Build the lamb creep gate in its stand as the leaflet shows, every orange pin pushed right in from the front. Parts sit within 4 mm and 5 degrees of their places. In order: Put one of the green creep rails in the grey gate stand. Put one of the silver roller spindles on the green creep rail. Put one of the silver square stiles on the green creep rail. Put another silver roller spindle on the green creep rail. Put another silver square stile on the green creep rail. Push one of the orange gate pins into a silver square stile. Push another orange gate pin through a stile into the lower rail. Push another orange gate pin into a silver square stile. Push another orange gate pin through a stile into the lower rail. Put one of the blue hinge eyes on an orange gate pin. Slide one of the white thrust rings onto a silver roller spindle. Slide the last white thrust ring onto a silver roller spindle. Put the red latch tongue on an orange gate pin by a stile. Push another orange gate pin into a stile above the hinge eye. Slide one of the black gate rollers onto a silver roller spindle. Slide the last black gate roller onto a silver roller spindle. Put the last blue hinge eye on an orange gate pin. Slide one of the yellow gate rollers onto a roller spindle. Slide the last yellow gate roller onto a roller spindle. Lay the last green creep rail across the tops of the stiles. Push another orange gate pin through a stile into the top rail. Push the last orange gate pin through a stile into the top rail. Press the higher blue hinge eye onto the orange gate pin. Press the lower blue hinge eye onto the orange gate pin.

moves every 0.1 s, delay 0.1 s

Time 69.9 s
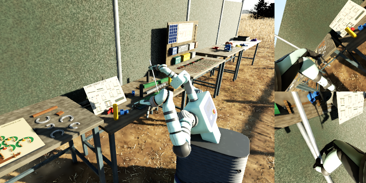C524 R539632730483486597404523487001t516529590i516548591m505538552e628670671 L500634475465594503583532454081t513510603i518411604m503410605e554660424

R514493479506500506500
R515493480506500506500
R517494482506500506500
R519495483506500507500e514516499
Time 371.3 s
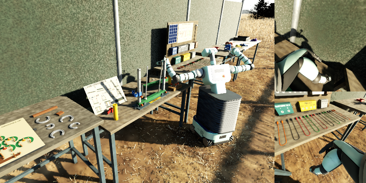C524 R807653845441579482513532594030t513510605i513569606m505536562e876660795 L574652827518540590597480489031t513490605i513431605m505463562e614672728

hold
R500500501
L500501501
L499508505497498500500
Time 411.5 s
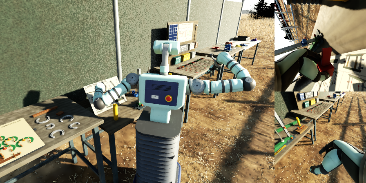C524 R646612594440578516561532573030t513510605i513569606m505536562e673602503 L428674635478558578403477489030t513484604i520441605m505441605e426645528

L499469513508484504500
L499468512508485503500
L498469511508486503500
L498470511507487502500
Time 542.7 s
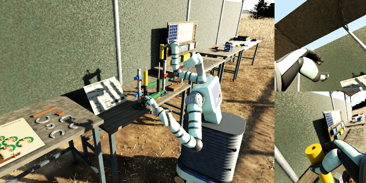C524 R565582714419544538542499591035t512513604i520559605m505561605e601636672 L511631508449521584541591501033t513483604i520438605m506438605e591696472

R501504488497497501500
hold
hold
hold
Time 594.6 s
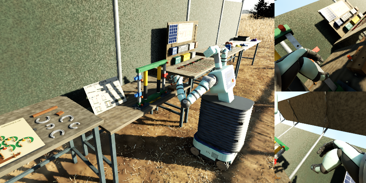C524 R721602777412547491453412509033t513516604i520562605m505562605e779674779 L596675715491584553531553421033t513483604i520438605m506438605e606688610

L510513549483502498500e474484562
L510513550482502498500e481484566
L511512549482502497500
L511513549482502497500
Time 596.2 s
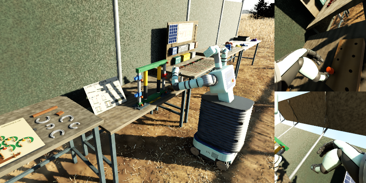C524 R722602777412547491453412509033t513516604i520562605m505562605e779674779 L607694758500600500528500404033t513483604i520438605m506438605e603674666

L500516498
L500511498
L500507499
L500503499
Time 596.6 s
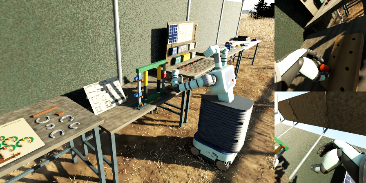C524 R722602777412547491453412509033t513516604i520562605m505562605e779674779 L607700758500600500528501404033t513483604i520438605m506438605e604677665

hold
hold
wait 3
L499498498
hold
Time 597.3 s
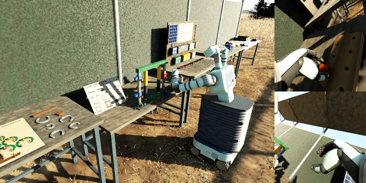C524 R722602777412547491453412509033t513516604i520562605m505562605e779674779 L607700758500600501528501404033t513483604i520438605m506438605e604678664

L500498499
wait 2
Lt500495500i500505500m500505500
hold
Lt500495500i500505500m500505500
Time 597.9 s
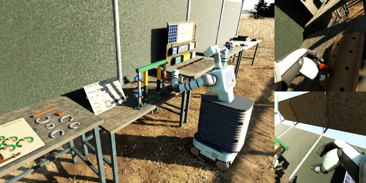C524 R722602777412547491453412509033t513516604i520562605m505562605e779674779 L607700758500600501528501404026t513480605i520442605m506441605e604678664

Lt500496500i500505500m500505500
Lt500496500i500505500m500505500
Lt500496500i500505500m500505500
Lt500496500i500506500m500505500
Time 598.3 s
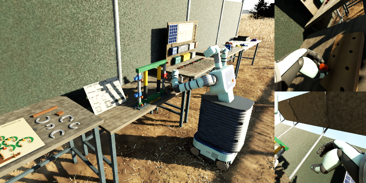C524 R722602777412547491453412509033t513516604i520562605m505562605e779674779 L607700758500600501528501404017t513476605i520447606m506447605e604678664

Lt500501500i500501500m500506500
Lt500496499i499502499m499501499
Lt501491497i499503498m499502498
Lt501488497i499504499
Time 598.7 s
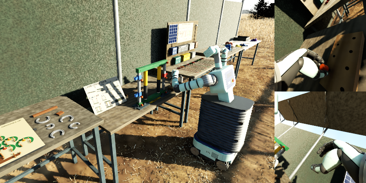C524 R722602777412547491453412509033t513516604i520562605m505562605e779674779 L607700758500600501528501404015t513476605i520449605m505449605e604678664

Li499504499m500503498
Li499505499m500504499
Li499506498m500505498
hold
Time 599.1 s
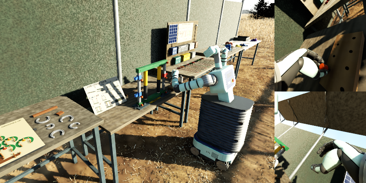C524 R722602777412547491453412509033t513516604i520562605m505562605e779674779 L607700758500600501528501404013t513474604i520448606m505448605e604678664

L500496498
L500492498
L500488499t500490497
L500482499
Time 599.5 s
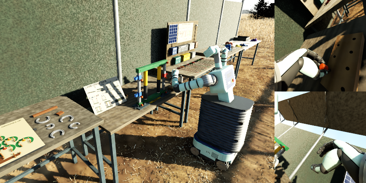C524 R721602777412547491453412509033t513516604i520562605m505562605e779674779 L607698758500600501528501404013t513474604i520448605m505449605e604676665

L500475499
L500470499
L501470498
L501477498
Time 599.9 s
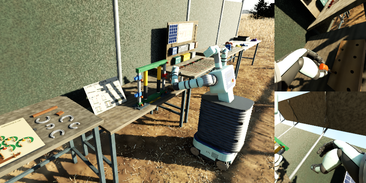C524 R722602777412547491453412509033t513516604i520562605m505562605e779674779 L607686758500600501528501404013t512474604i520449605m505449605e602670667

L500488499
hold
hold
hold
L501492488501501501500
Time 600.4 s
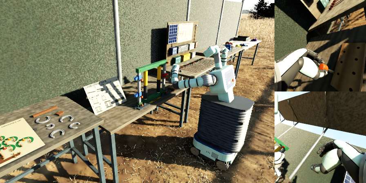C524 R721602777412547491453412509033t513516604i520562605m505562605e779674779 L607684758500600501528501404013t512474604i520449605m505449605e602668668

L502486477503501503500
L500480465505502504500e489503472
L498476456506502506500e487502463
L495474452507502507500e487498457
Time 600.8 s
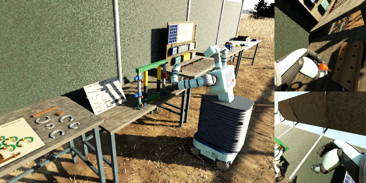C524 R722602777412547491453412509033t513516604i520562605m505562605e779674779 L606677747495600507525508404013t512474604i520449605m505449605e596669655

L491475452507503507500e489496454
L488476452506503507500e493497452
L486477452507502507500
L484478452508502507500
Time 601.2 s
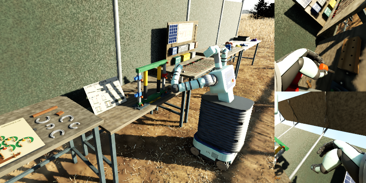C524 R721602777412547491453412509033t513516604i520562605m505562605e779674779 L601667726484597518520521404013t512474604i520449605m505449605e593667633

L482479453508502507500e505502449
L480479455508502508500e510506453
L479480457508502508500e514509457
L478481457508501508500e517514463
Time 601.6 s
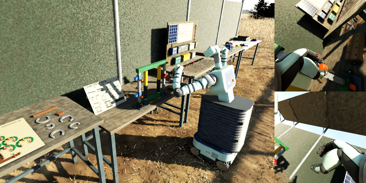C524 R721602777412547491453412509033t513516604i520562605m505562605e779674779 L593658707475591532514536408013t512474604i520449605m505449605e596669611

L477482458508501508500e519520471
L475482458508501508500t502489497i499506498e520523479
L474482457509500508500e520524485
L473482457510500508500e518524490
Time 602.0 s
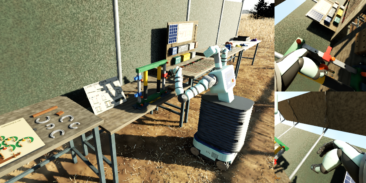C524 R721602776412547491453412509033t513516604i520562605m505562605e779674779 L581649690465583544507549413013t512474604i520449605m505449605e605679600

L471483458510500509500e515521496
L470483458510499510500e511519501
L470483458510499510500e508515504
L469483459511499509500e504511507
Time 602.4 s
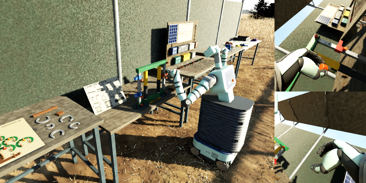C524 R721602777412547491453412509033t513516604i520562605m505562605e779675779 L568642672455569556499563422013t513474604i521449605m505449605e610687599

L468483460511498510500e501508510
L468484460511498510500e498505512
L468484461511498510500e494501514
L467484462512497511500
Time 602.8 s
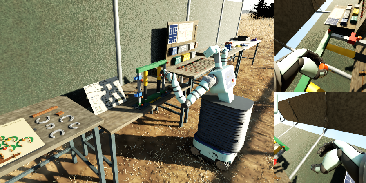C524 R721602776412547491453412509033t513516604i520562605m505562605e779674779 L553634655446552566490574434013t513474604i521449605m505449605e609689604

L466484463512497511500
L465484463512496512500
L465484464513495512500
L466484465513495512500e483482517
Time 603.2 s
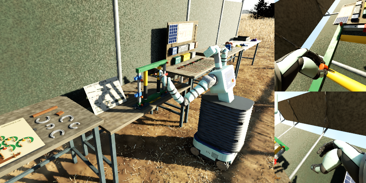C524 R721602776412547491453412509033t513516604i520562605m505562605e779674779 L537627640436529572479583448013t513474604i521449605m505449605e604684609

L467484468512495512500e482478516
L473487475510495510500
L481491482507496508500
L491494490504497504500
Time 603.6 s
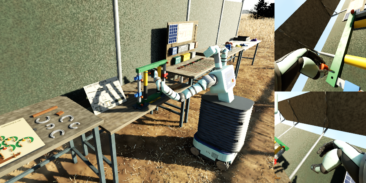C524 R721602776412547491453412509033t513516604i520562605m505562605e779674779 L524621628430506571468586461013t513474604i521449605m505449605e598675614

L498497497
hold
hold
hold
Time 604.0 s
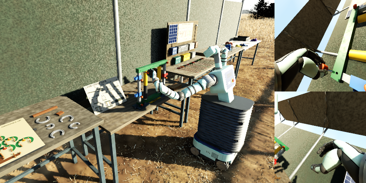C524 R721602776412547491453412509033t513516604i520562605m505562605e779674779 L522620626428503570467587463013t513474604i521449605m505449605e598675614

hold
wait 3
L497499504501501501500
L492499508502501502500
L492499509501500502500
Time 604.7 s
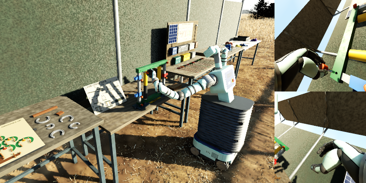C524 R721602776412547491453412509033t513516604i520562605m505562605e779674779 L520620628429501570465587464013t513474604i521449605m505449605e597674616

L494498508501500501500
L495498505
L496498504
L497498504
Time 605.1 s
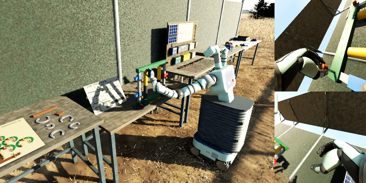C524 R721602776412547491453412509033t513516604i520562605m505562605e779674779 L517620631429499570465587465013t513474604i521449605m505449605e596672618

L497498504
L498498502
hold
hold
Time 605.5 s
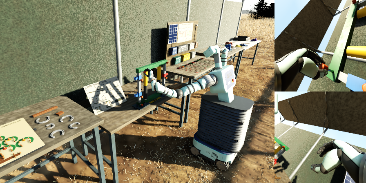C524 R721602776412547491453412509033t513516604i520562605m505562605e779674779 L516620632429500570465587465013t513474604i521449605m505449605e595671618

L497498504
L493498508
L492498509
L492498508
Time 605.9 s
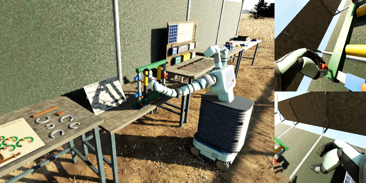C524 R721602776412547491453412509033t513516604i520562605m505562605e779674779 L513620635429499570465587465013t513474604i521449605m505449605e594669620

L493498508
L494499507
L495498505
L496498503
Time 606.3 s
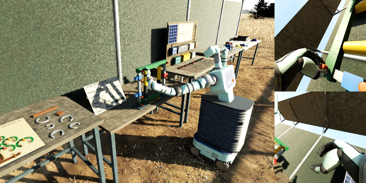C524 R721602776412547491453412509033t513516604i520562605m505562605e779674779 L510620638429499570465587465013t513474604i521449605m505449605e593666621

hold
L501498500
hold
hold
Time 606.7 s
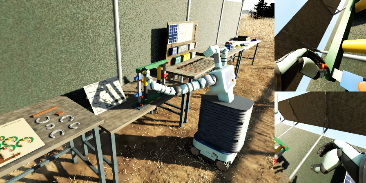C524 R721602776412547491453412509033t513516604i520562605m505562605e779674779 L509620639429500570465587465013t513474604i521449605m505449605e593665622

Lt501495498i499503499m500502499
Lt499500500i500501500m500501500
Lt500501500i500499500m500499500
Lt500501500i500498500m500498500
Lt500502500i500497500m500497500
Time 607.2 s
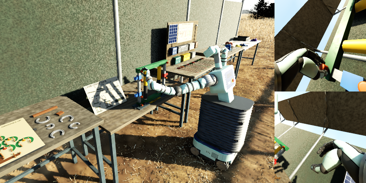C524 R721602776412547491453412509033t513516604i520562605m505562605e779674779 L509620639429500570465587465017t512476604i521447605m505448605e593665622

Lt500502500i500497500m500497500
Lt500507500i500492500m500491500
hold
hold
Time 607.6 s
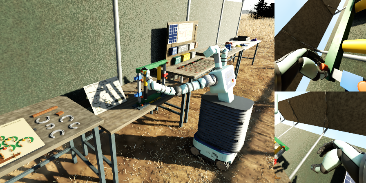C524 R721602776412547491453412509033t513516604i520562605m505562605e779674779 L509620639429500570465587465029t512482604i521440605m505440605e593665622

hold
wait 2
L502498499i499499500
L503498498
L509498493
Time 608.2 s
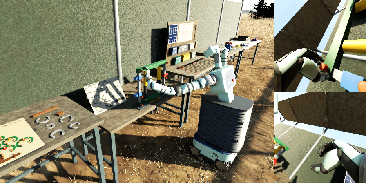C524 R721602776412547491453412509033t513516604i520562605m505562605e779674779 L509620639429500570465587465033t512484604i520438605m505438605e593665621

L517498485
L522498480
L524497478
L525494478
